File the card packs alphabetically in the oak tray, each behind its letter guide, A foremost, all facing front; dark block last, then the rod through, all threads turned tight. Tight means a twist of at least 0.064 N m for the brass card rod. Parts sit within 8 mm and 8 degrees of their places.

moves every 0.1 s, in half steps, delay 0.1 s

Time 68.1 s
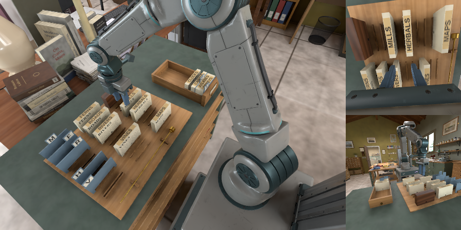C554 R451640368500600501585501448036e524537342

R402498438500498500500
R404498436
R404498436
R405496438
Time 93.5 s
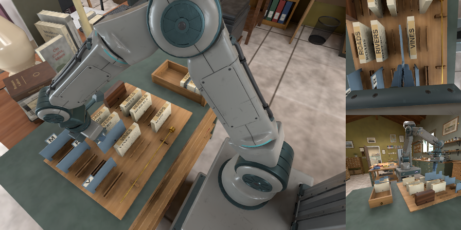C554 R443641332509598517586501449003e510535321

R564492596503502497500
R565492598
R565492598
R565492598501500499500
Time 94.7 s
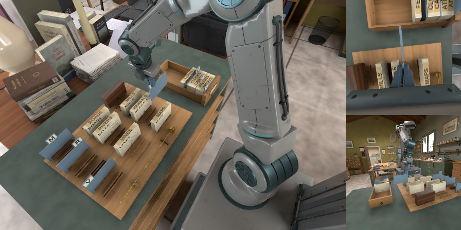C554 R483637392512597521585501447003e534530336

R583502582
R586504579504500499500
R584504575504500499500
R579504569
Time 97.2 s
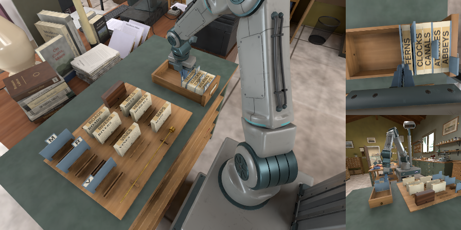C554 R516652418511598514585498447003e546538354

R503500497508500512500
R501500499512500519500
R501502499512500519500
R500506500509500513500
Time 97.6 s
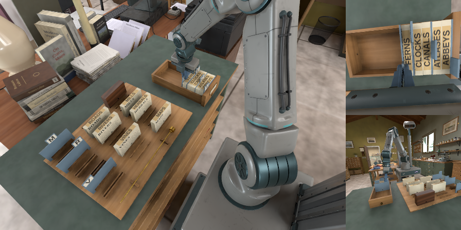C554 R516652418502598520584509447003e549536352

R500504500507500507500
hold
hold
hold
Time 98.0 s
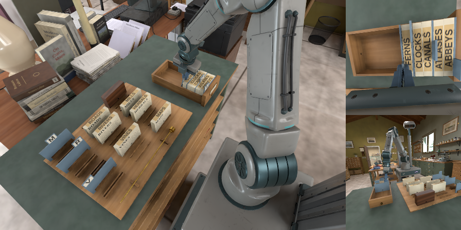C554 R516653418497597524584515447003e551534351

R499502501500500500519
hold
R500500500
hold
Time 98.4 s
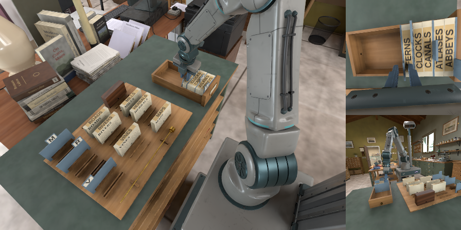C554 R516653418497597524584515447022e551535351

R500496500
R500478500
R494456497499500501500
R471446480494500500500
R442454461492498500500
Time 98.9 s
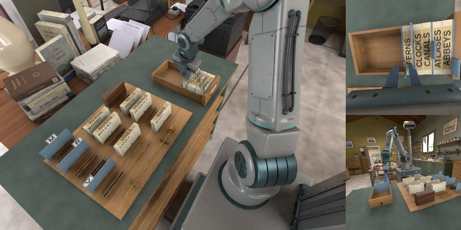C554 R516649418497597523584515447022e552533348

R416476444490498498500
R408496435489498499522
R403506432486498499500
R403508432486498499500
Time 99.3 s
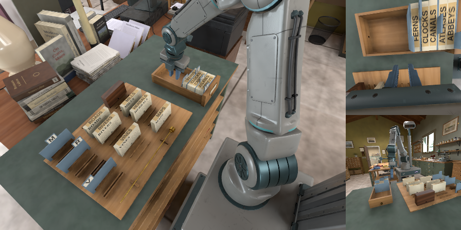C554 R501643407497599517584511447023e547531344

R403506432487498498500
R404506433487496498500
R405506435486496499500
R412506439487498501500
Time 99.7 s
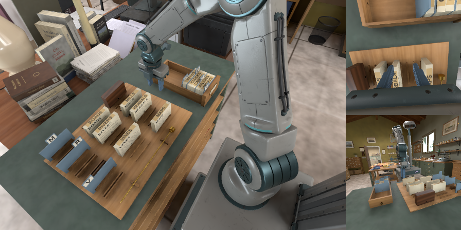C554 R481644393499600508585505448044e538533345

R431504452492500500500
R453502467494498500500
R478502485
R493500495499500501500
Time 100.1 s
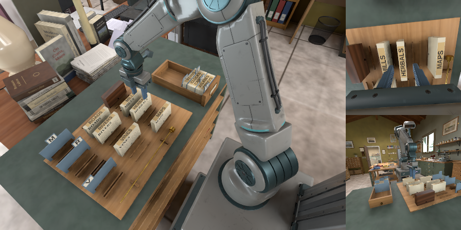C554 R467645382499600501586501449044e530537346

R500500500
hold
R501504501
R501520501
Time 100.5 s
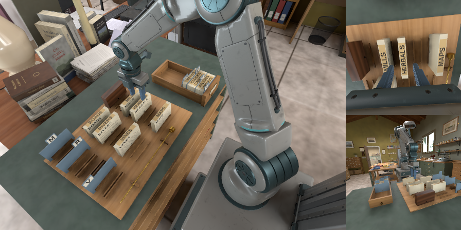C554 R466645382499600500586501449044e530537346

R503538503
R500554503
R500560503501500499500
R500554500
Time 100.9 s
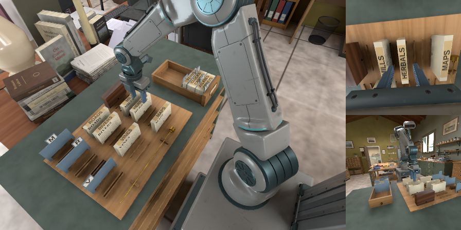C554 R466652382499600500586501449044e528540349

R501540499
R501522501
hold
R500500500
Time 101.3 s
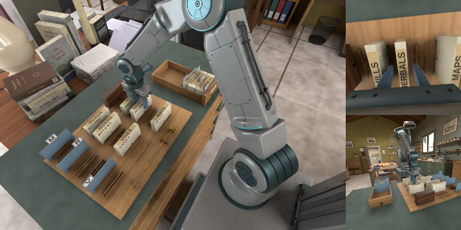C554 R466661382499600500586501449044e524543352

R500498497500500500460
R500500500500500500460
R500500500500500500460
R500500500500500500481
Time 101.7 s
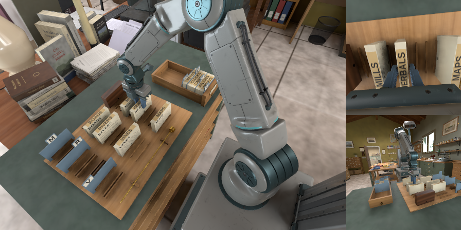C554 R466661382499600500586501449019e524543352

R500496500
R500480500
R504458504
R522444524
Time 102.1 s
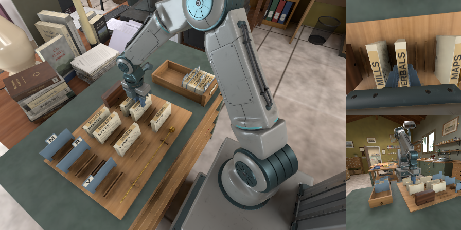C554 R466659382499600500586501449020e525543351

R543444544501500499500
R562456565503502497500
R572470573503502497500
R576478577503502497500e546496518
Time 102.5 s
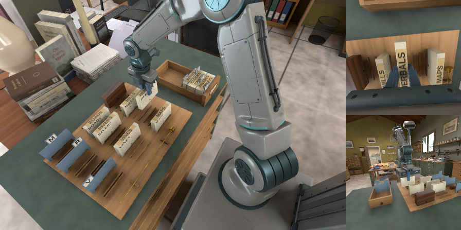C554 R476648392500600502586501448020e532538350

R576482577503502497500
R577482578506502497500
R576486577
R576490577504500496500
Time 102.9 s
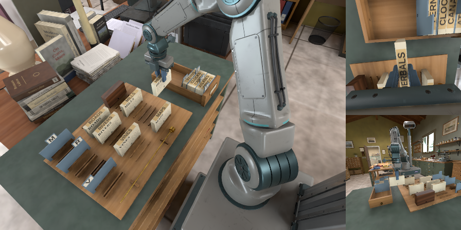C554 R491645409502600505585501447020e541538353

R579498577503502497500
R573502574504502499500
R568506568504502499500
R551506553
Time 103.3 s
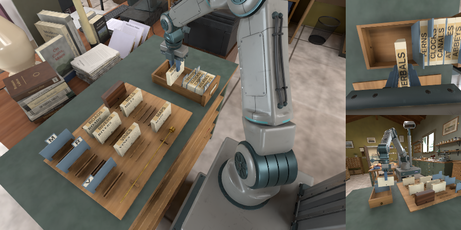C554 R507644424503600507585501447020e548540358

R534504537
R516502518501500499500
hold
hold
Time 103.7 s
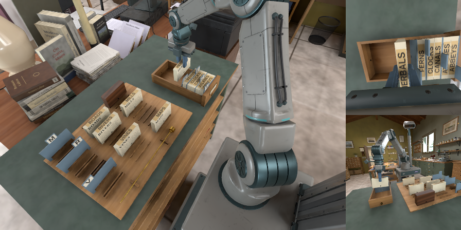C554 R513646431504600508584501446020e550543362

hold
R497508494
R495518491
R495524491
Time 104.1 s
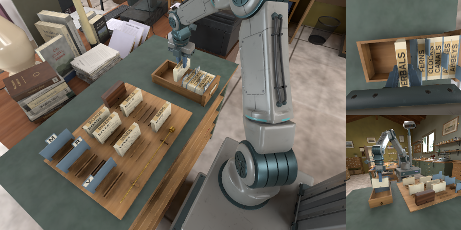C554 R512647430504600508584501446020e550543362

R496526493
R500530497497500503500
R503536503493500504500
R503544503490500507500
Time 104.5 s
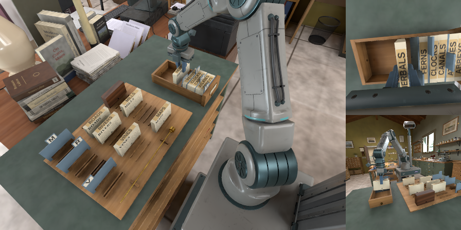C554 R512652430504600507584501446020e549545363

R507546502490500507500
R516530494494500505500
R523514487
R520504487
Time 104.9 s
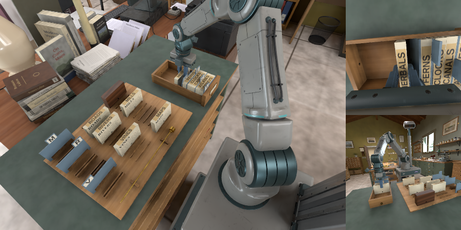C554 R514660430500600501584501446020e552550369

hold
R500504500499500499500
R499506501
R496506501
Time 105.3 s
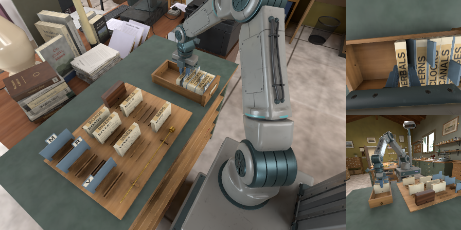C554 R516661429500600501584501446020e553549368

hold
hold
hold
R500502500501500501510
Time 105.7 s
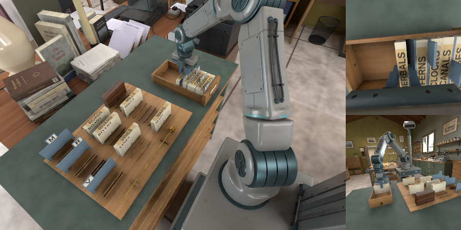C554 R516661429500600501584500446020e553550369

R500502500501500501505
R503502500501500499500
hold
R497488497
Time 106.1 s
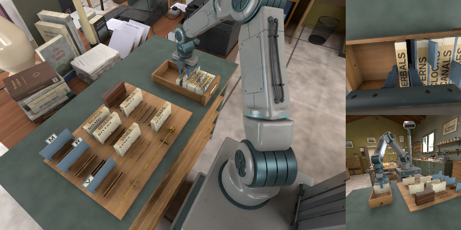C554 R516662429500600501585501447025e553550369

R493468490
R488440484
R485416478
R470416468
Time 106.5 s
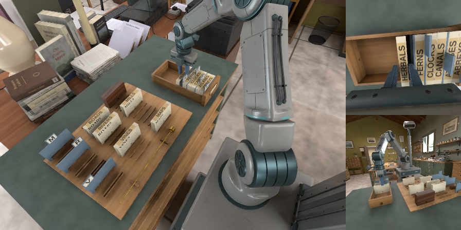C554 R514653426500600502585501447025e553546365

R444438454
R420464443499500501511
R411484438
R409494437
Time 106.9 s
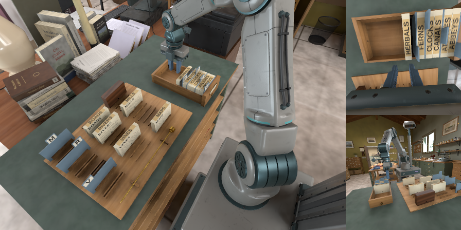C554 R502642416500600501584501447036e550539356

R408498435
R408498435500498500500
R408496435
R409496437
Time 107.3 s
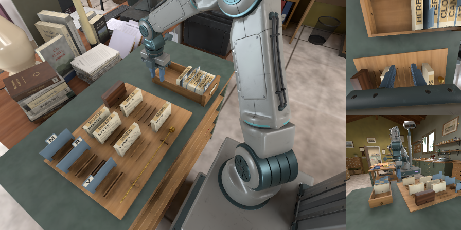C554 R483641403500600501585501447036e541537352

R408498438
R408498438
R407498436
R408498435
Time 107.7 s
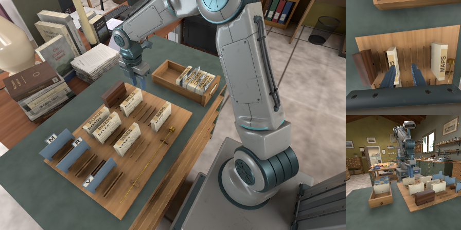C554 R465641389500600501585501447036e531538349

R409498437500498500500
R408498438
R408496438
R407496436
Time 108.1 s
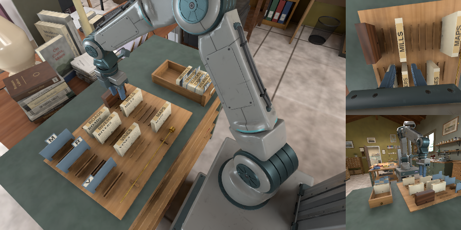C554 R446640376500600501585501448036e520541346

R408498435
R408498435
R408498435
R408498435499498501500
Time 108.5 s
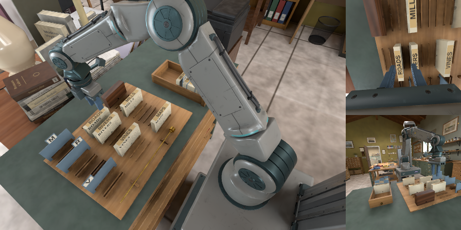C554 R427639362500600501585501448036e507547342

R407498436
R408498438
R407498436501498501500
R409498437
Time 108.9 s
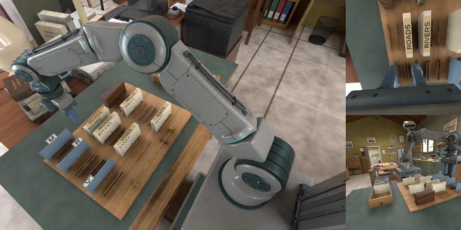C554 R408639349500600500586500448036e494556336

R414496438
R427498447
R446498462
R468500480
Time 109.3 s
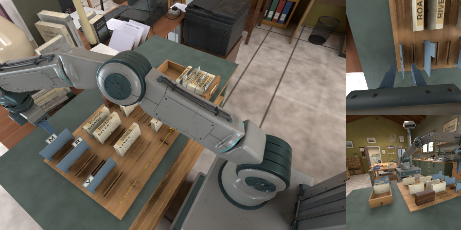C554 R392638337499600500586501449036e480570327

R488500492
hold
hold
hold
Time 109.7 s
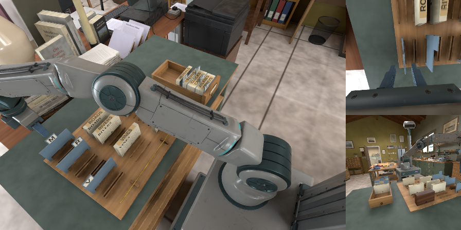C554 R389639335499600500586501449036e477575324

hold
R500516500
R501534501
R503552503
R504556502
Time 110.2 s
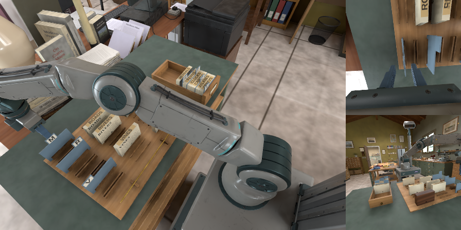C554 R389643335499600500586501449036e477576324

R503550500
R500536500
R500518500
R500506500
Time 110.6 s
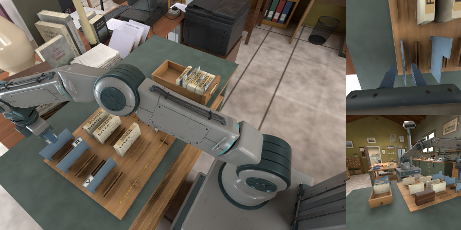C554 R390652335499600500586501449036e476578326

hold
R500500500500500500464
hold
hold
hold
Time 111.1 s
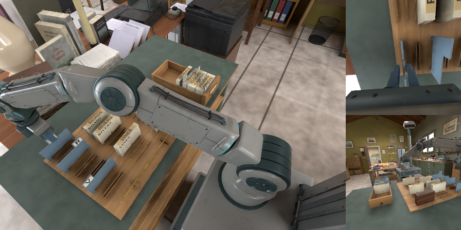C554 R390653335499600500586501449003e476578326

R500496500
R499476499
R500452500
R504422502
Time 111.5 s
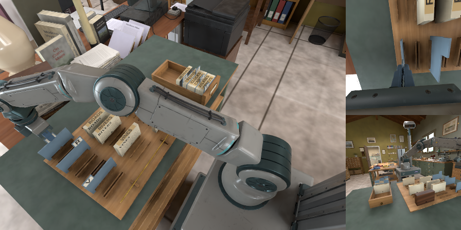C554 R389650335499600500586501449003e476578325

R512406510
R537412529e533444521
R562436547500502497500
R582466563
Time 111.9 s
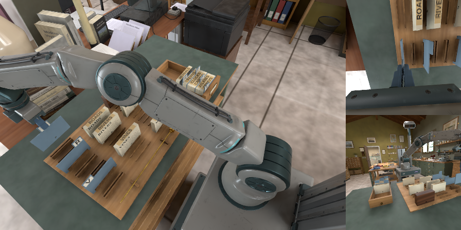C554 R394633339499600501586501449003e480570326

R589486568
R592498571501500499500
R592500571
R593500569
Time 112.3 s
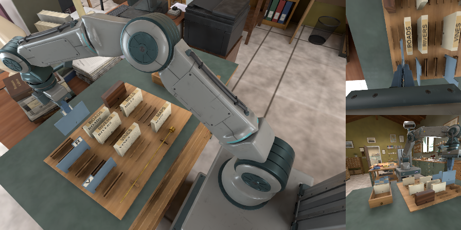C554 R412630353500600502586501448003e495555335

R592498568501502499500
R590498569
R590498569
R592498571500500497500
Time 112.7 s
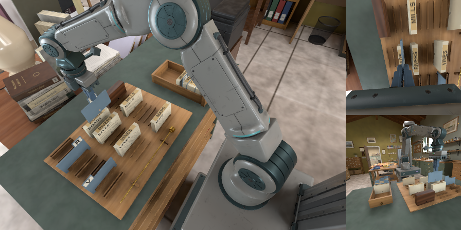C554 R431630367500600503585501448003e509545340

R592498568503500497500
R592498568
R590500569
R592500571500502497500
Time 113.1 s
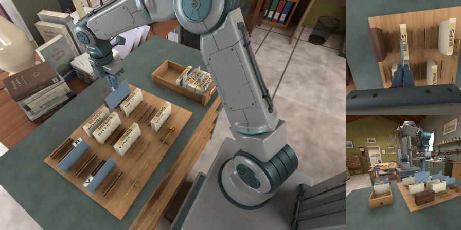C554 R449630382501600504585501448003e521539343

R590500569
R589498568501500499500
R590498569501500499500
R590502569503502497500
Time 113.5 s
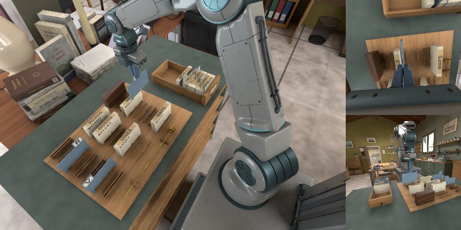C554 R468630396502600505585501447003e530536346

R590506569e544500519
R590512566
R592516568501500499500
R589520568
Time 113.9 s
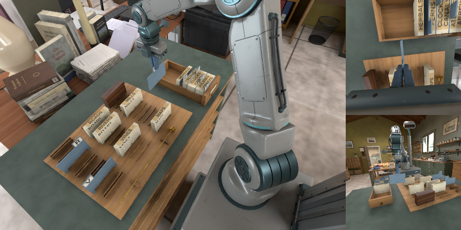C554 R486631411503600506585500447003e539536350

R586520568504500499500
R585520566
R579518560
R562514547501500499500
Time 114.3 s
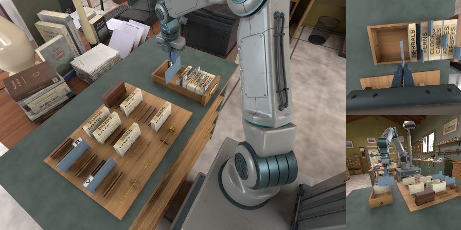C554 R504636425504600508585501447003e546538355

R542510532
R521504514
hold
hold
